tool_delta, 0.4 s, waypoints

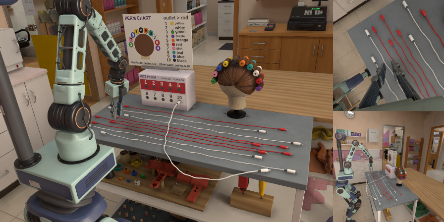R -294 602 1278, -19 97 17, 67 0 74, 22. Base. Camera 702, -3 43 90, 100 8 0

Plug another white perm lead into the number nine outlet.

R518435543509501471500 B500500500
